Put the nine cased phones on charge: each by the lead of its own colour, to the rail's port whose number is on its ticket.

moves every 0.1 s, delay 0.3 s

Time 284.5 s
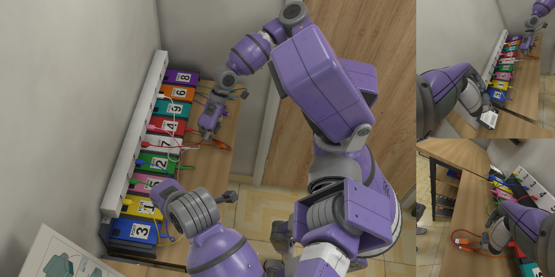C555 R506784460504600498444500417006t518532606i518562608m507543574r490540566e572703516 L483701350500600500558500418005t517468606i518438608m506457574r490459566e535687277

R513516492505498505500e504509500
R509516494504499504500
R505515497503499503500
R502511499502499502500
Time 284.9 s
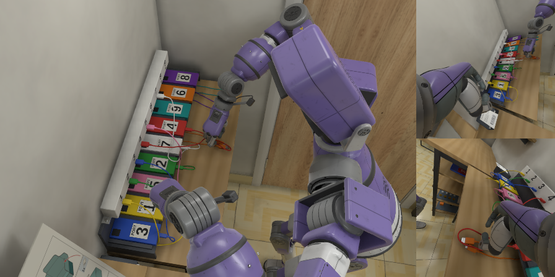C555 R510789458499600504445503416007t518531606i518563608m506543574r490540566e574705516 L484701350500600500558500418005t517468606i518438608m506457574r490459566e535687277

R501508500501500502500
R500504500
R500502500
hold
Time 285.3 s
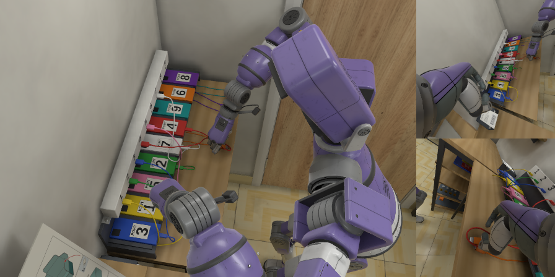C555 R512795456494599509446504416007t518531606i518563608m506543574r490540566e574709516 L483701350500600500558500418005t517468606i518438608m506457574r490459566e535687277

hold
hold
Rt500505500i501495500
hold
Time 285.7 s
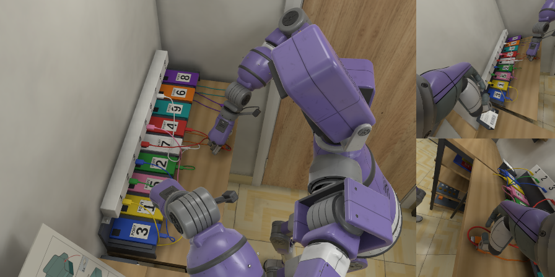C555 R512796456493599509446504416007t518531606i518563608m506543574r490540566e574709516 L483701350500600500558500418005t517468606i518438608m506457574r490459566e535687277

Ri501495500
Ri500495500
Ri500495500
Rt500501500i500495500
Rt500502500i501495499
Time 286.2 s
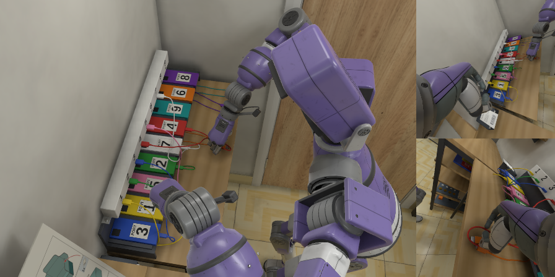C555 R512796456493599509446504416000t518536606i519558608m506543574r490540566e574709516 L483701350500600500558500418005t517468606i518438608m506457574r490459566e535687277

Rt500503500i501495499
Rt500503500i501495499
Rt500504500i501495498
Rt499505500
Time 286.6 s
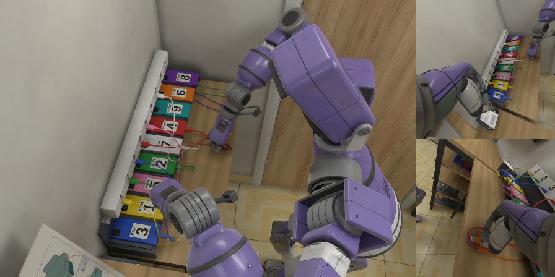C555 R512796456493599509446504416000t518537607i519552608m507543574r490540566e574709516 L483701350500600500558500418005t517468606i518438608m506457574r490459566e535687277

Rt500503498m500500499
Rt500506496i500494495m500500497r500500497
Rt501508495i501491494
Rm500500497r500500497
Rm500500497r500500497
Rt500507496m500500497
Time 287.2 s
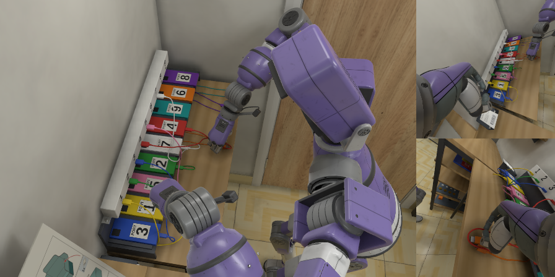C555 R512796456493599509446504416000t518538607i519551608m507544573r490540564e574709516 L483701350500600500558500418005t517468606i518438608m506457574r490459566e535687277

Rm500500497r500500497
Rm500500497r500501497
Rm500500497
Rm500500497r500501497
Rm500500497
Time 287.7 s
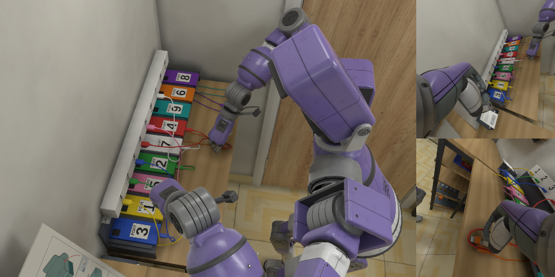C555 R512796456493599509446504416000t518539606i519550608m507544569r490540561e574709516 L483701350500600500558500418005t517468606i518438608m506457574r490459566e535687277

Rr500501498
Rm500501498
Rr500501499
Rr500501499
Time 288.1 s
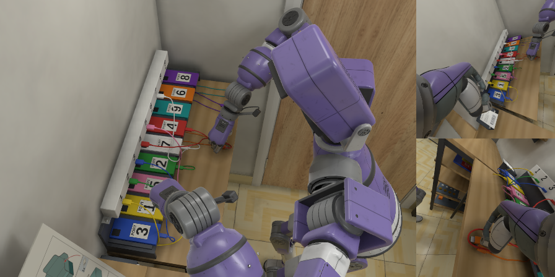C555 R512796456493599509446504416000t518539606i519550608m507544565r490541557e574709516 L483701350500600500558500418005t517468606i518438608m506457574r490459566e535687277

hold
R500499500
R500497500
R498493498499501499500
R496487497498503497500
R494485493498505496500
R492489487498509497500
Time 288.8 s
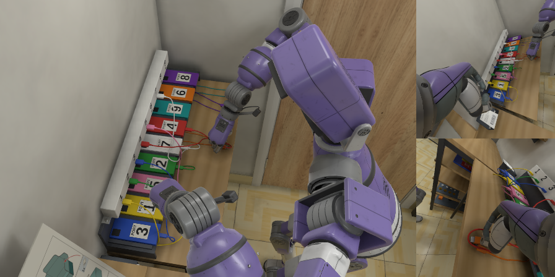C555 R512796456493599509446504416000t518539606i519550608m507545563r490543555e574709516 L483701350500600500558500418005t517468606i518438608m506457574r490459566e535687277

R491496480498512497500
R490503475498515497500
R490510475498516498500
R492515477498515499500
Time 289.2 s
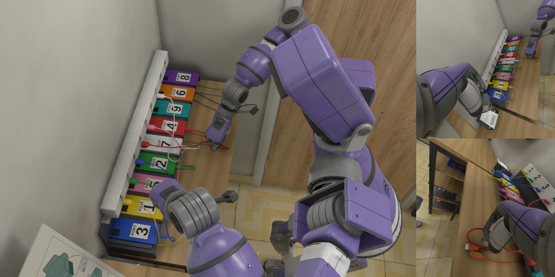C555 R510791453498600506440504420000t518539606i519550608m507545563r490543555e572708516 L484701350500600500558500418005t517468606i518438608m506457574r490459566e535687277

R495518480498513499500
R497519483499511500500
R499517487499508500500
R502511491500504500500t503507497e494509495
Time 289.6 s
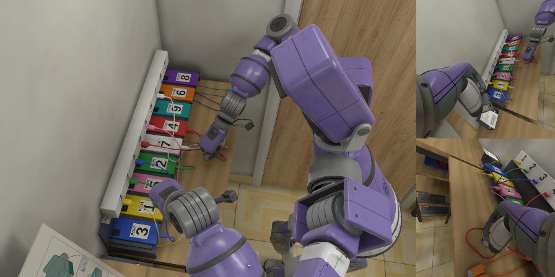C555 R506794443503600503424504436000t518539606i519550608m507545563r490543555e563714512 L483701350500600500558500418005t517468606i518438608m506457574r490459566e535687277

R503506493500502500500e495504497
hold
hold
hold
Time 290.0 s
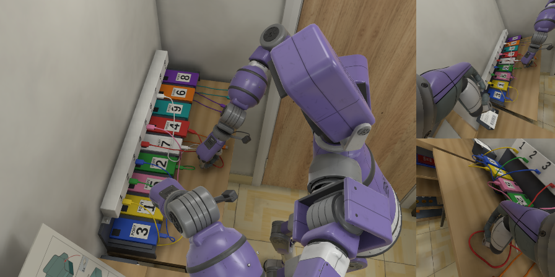C555 R504800439503600502416504446000t514540605i520548607m507545563r490543555e559720510 L483701350500600500558500418005t517468606i518438608m506457574r490459566e535687277

hold
hold
hold
hold
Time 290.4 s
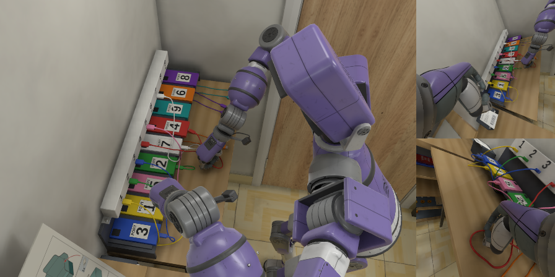C555 R504801439503600502415504447000t513540605i520548607m507545563r490543555e559720509 L483701350500600500558500418005t517468606i518438608m506457574r490459566e535687277

Rt505507497
hold
hold
hold
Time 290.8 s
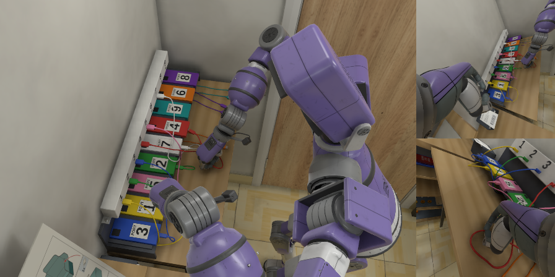C555 R504801439503600502415504447000t513540605i520548607m507545563r490543555e558720509 L483701350500600500558500418005t517468606i518438608m506457574r490459566e535687277

hold
hold
hold
R501499499500499500500
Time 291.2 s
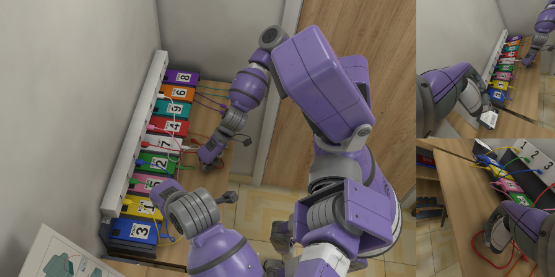C555 R504801438503600502416504446000t514540605i520548607m507545563r490543555e558720509 L484701349500600500558500418005t517468606i518438608m506457574r490459566e535687277

R503496497500497500500
R505492495500495500500
R506487493500493501500
R506484490500489500500
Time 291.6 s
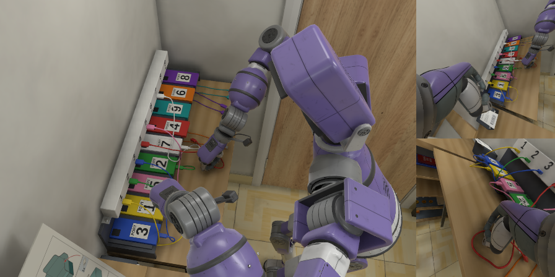C555 R505801438503600502416504446000t514540605i520548607m507545563r490543555e558720509 L484701350500600500558500418005t517468606i518438608m506457574r490459566e535687277

R505481488500484500500
R503478488500479500500
R502477487500476500500
R501476487500474500500
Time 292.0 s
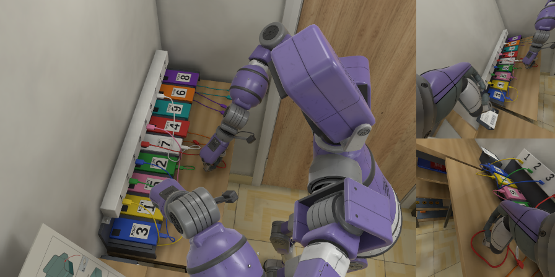C555 R507796435503600502423503437000t514540605i520548607m507545563r490543555e558717510 L484701350500600500558500418005t517468606i518438608m506457574r490459566e535687277

R500476487500472499500
R500476487500471499500
R500479487500471500500
R500483488500472500500
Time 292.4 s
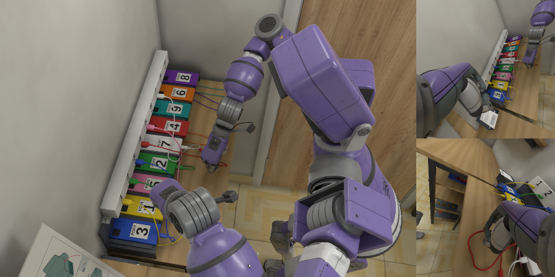C555 R508786429501600503449503414000t514540605i520548607m507545563r490543555e552708509 L483701350500600500558500418005t517468606i518438608m506457574r490459566e535687277

R499486490500471499500e482497488
R499488490500471499500e481499486
R498491491500471500500e481502485
R498492491500472500500e480503483
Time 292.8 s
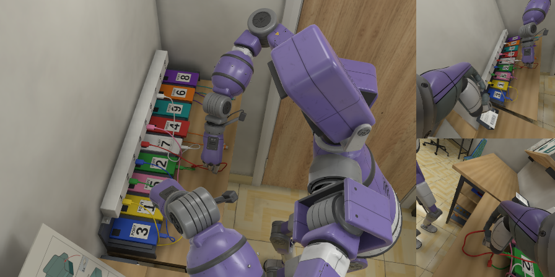C555 R508776423500600504494504400000t514540605i520548607m507545563r490543555e543701503 L484701350500600500558500418005t517468606i518438608m506457574r490459566e535687277

R498492491500472500500e480503482
R498492492500472500500e480501480
R498493492500473500500e480500479
R498493492500474500500e481500479
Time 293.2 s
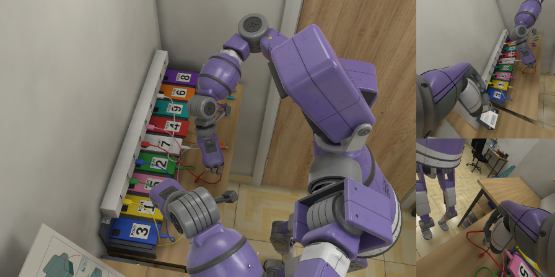C555 R507772419499600503536504407000t514540605i520548607m507545563r490543555e534702496 L483701350500600500558500418005t517468606i518438608m506457574r490459566e535687277

R499494494500479500500e486500483
R499495495500485500500e490499486
R500498497501492500500
R500500499501497500500
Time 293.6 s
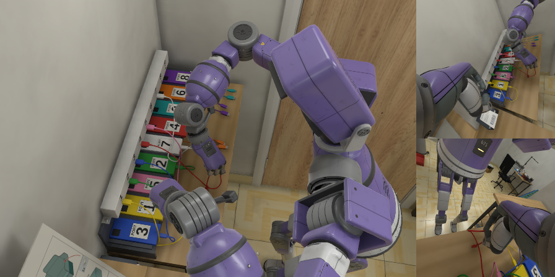C555 R506769416497600502570504428000t514540605i520548607m507545563r490543555e527702488 L483701350500600500558500418005t517468606i518438608m506457574r490459566e535687277

R499500500500499500500
hold
hold
hold
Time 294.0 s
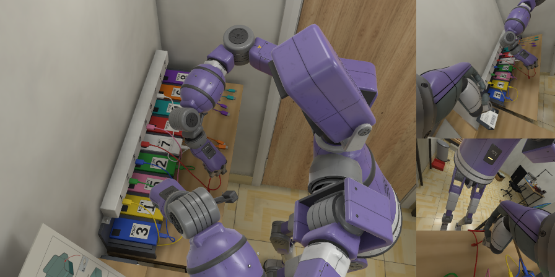C555 R506768415497600503577504436000t514540605i520548607m507545563r490543555e525702485 L483701350500600500558500418005t517468606i518438608m506457574r490459566e535687277

hold
hold
hold
hold
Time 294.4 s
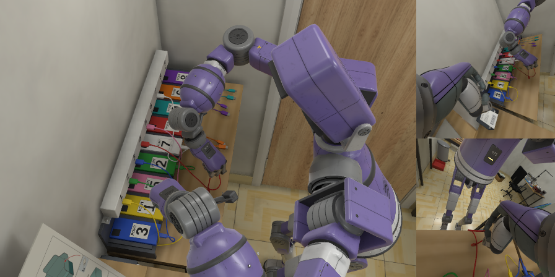C555 R506768415497600502577504436000t514540605i520548607m507545563r490543555e525702485 L483701350500600500558500418005t517468606i518438608m506457574r490459566e535687277

hold
hold
hold
R499500499
